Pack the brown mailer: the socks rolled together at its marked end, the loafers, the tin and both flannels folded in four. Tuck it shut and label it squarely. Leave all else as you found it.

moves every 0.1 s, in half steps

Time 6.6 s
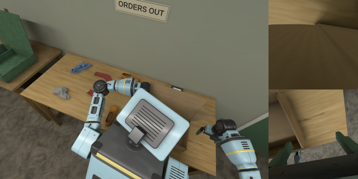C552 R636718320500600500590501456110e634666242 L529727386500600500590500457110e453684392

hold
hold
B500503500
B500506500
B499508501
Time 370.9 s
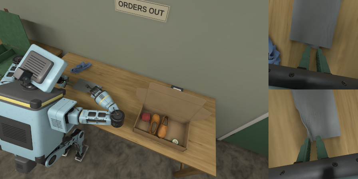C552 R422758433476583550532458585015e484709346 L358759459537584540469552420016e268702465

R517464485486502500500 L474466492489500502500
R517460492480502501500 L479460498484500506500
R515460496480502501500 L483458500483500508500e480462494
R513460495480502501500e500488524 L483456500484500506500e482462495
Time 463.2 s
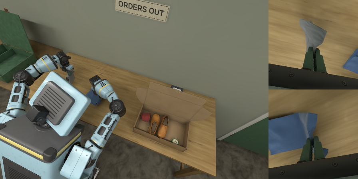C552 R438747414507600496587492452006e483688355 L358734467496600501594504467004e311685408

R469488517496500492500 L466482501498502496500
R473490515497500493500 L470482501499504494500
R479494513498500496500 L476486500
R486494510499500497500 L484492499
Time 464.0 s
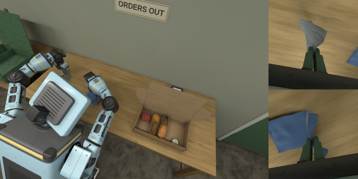C552 R431744418512599494587486452006e472687360 L350729467499600500593500465004e305684406

hold
R500500500498500499500
hold
R500500500
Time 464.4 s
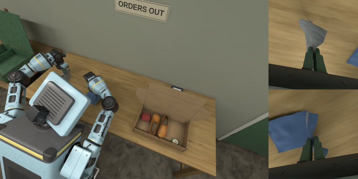C552 R431744418513599493587486452006e472687360 L350729467499600500594501465004e305684406

hold
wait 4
R501500498
R502500497 L502500497 B501501501
R503500492 L505500493498502499500 B503501502
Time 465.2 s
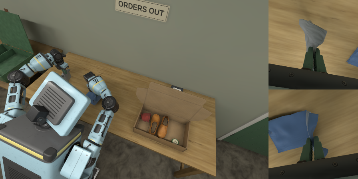C552 R431744417513599493587486453006e472687360 L350729467499600500594500465004e305685406

R503500488500502500500 L506500492 B505501503
R506500485e516490491 L510500490500502500500 B507501505
R507500478500502500500 L512500486 B509501506
R508500474500504500500 L512500482500502500500 B511501507
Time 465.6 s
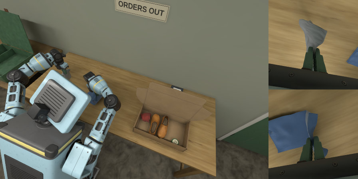C552 R431744417513599494587486452006e476686363 L350730467500600500594500465004e303684408

R510500471 L515500481500504500500 B512502507
R511500469499504502500 L517500478500504500500 B513502508
R511500466 L517500475498504499500 B514502509
R510500463498504499500 L520500475498504499500 B514503510
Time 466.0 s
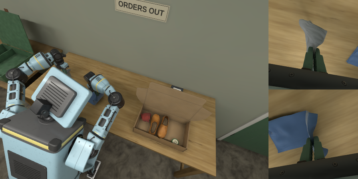C552 R432744417512599494587486452006e482685368 L351729467500600500593500464004e299684411

R511500462 L520500475500504500500 B515503510
R511500462500504500500 L518500474500504500500e495494497 B515503510
R513500463500506500500 L518500474500504500500e495488494 B515502510
R513500463e524490482 L520500475500504500500e497496498 B515502510
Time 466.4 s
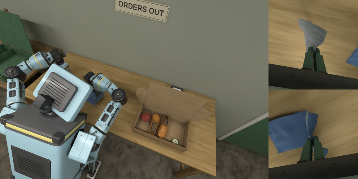C552 R432744417512599493587486452006e487684374 L351730467500600500593500464004e296683414

R512500465500504500500 L519498476500504500500e495500497 B515502510
R510500468500504500500 L516500477498504499500e495498497 B514503509
R510502468498504499500 L516500477498504499500 B513503509
R509500470 L515498479500504500500 B512502508
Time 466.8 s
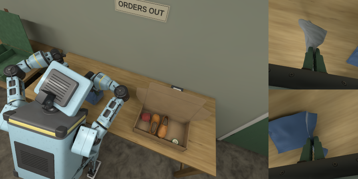C552 R431744418513599493587486452006e490683380 L350730467500600500593500464004e292683418

R508500474500502500500 L512498482 B510501507
R507500478 L512500486500502500500 B508501505
R505498482500502500500 L509500487500502500500 B507501504
R503498488 L507500490500502500500 B505501504
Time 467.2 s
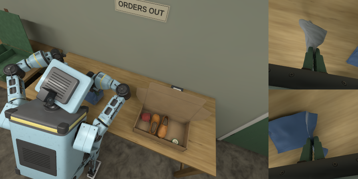C552 R432744418512599494587486452006e493682384 L351730467500600500593500464004e291682420

R502500494 B503501503
hold
hold
L501500498
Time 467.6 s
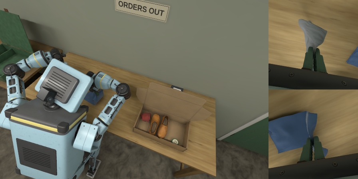C552 R431744418512599494587486453006e493682385 L350729467500600500593500464004e290682420

hold
L500500500
hold
hold
L500500500
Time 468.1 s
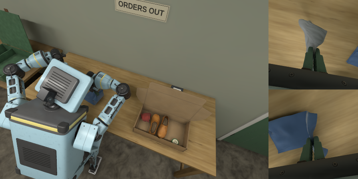C552 R431744418512599494587486453006e493682385 L350729467500600500593500464004e290682420

R496502502498500499500
R486504507498500496500
R477506513497500493500
R469508517496500492500
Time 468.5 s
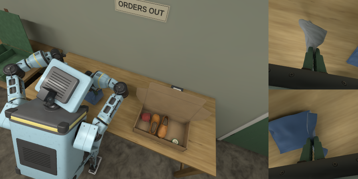C552 R428745419515599492587483453006e489682388 L350730467500600500593500464004e290682420

R463510519494500491500
R462512520494500491500
R464514521495500489500
R465516520495500489500
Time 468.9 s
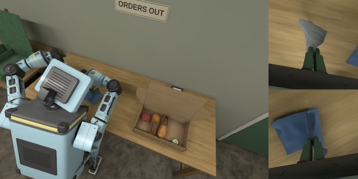C552 R420747424522597488585475454006e476684394 L350730467500600500593500464004e290682420

R466520518496500492500
R469524517496500492500
R470526519495500489500
R472528517495500489500e439512514
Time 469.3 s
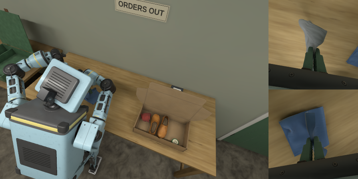C552 R412753428530594483582466455006e464688398 L350730467500600500593500464004e290682420

R473528515496500492500
R477526513496500492500
R482524509497500493490
R488520507498500496500
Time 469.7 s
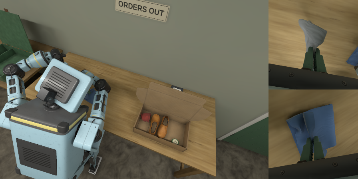C552 R408759431535592481580460456005e453692400 L350730467500600500593500464004e290682420

R494512505499500497500
hold
hold
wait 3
R497494501500500500540
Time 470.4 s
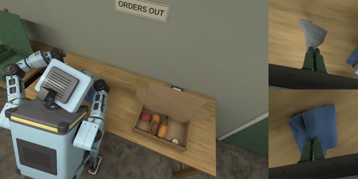C552 R407760431536591481580459456005e451693401 L350730467500600500593500464004e290682420

R493486503500500500540
R491478503501500503540
R492472504502500504533
R494468505504500508500
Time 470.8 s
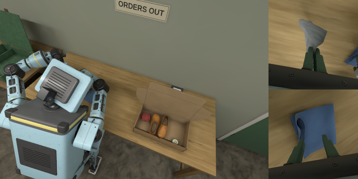C552 R405755432534592481581461456052e451691400 L350730467500600500593500464004e290682420

R492470504507500512500
R493470503508500513500
R496470502507500512500
R496472502507500512500
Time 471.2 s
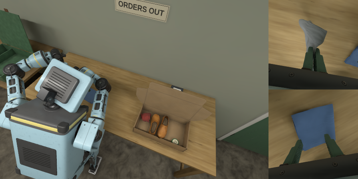C552 R404748433526596486584471454056e455687399 L350730467500600500593500464004e290682420

R496474502507500512500
R497480501503500509500
R497486501503500507500e509490497
Re504492498
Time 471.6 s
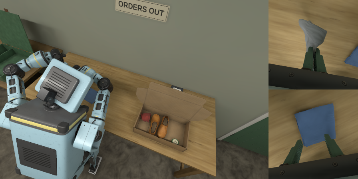C552 R403744433519598490586479453056e459685398 L350730467500600500593500464004e290682420

hold
hold
hold
R507502497502500504497 L498494489
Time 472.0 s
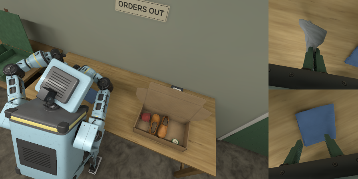C552 R403744433518598490586480453056e459684398 L350730467500600500593500464004e290682420

R513504495504500508500 L496488478500498500500
R520506489505500511500 L494482467500496500500
R522508489507500512500 L491480460500496500500
R525508488508500513500 L492478458500496500500
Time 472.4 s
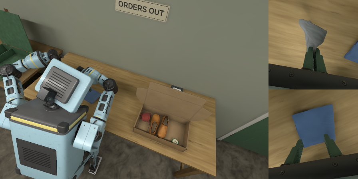C552 R407745431511599494587488452053e469685397 L349726460500600500594500466004e286681417

R525508488507500514500 L492476458500496500500
R525508488507500514500 L490478457500496500500
R525508488508500513500e556504478 L490478457497496501500
R524510490508500513500e552504477 L490478457497496501500e481486482
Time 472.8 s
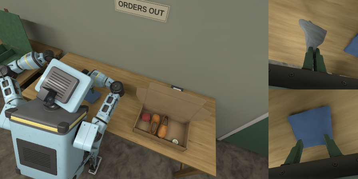C552 R413747428499600501588501452053e481687392 L347721450500600500595500470004e281680414

R524514490507500514500 L490478457500496500500
R522516489505500511500 L493476457500496500500
R522520489503500507500 L493478457500496500500
R521522490 L492478458500496500500
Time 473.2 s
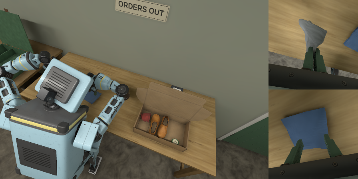C552 R419751426492600505587510452053e491690388 L345716440500600501596500473004e277677410

R520524492 L489480459498496499500
R516522494 L490480462498496499500
R513520492 L492482466
R511518495 L496486473499498502500
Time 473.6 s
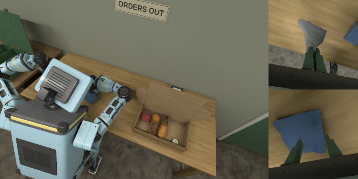C552 R422756424492600505587510452053e495692386 L343712432501600500597499475004e273677407

R508512496 L498490482
R504506498 L498494492500498500500
L498498496
hold
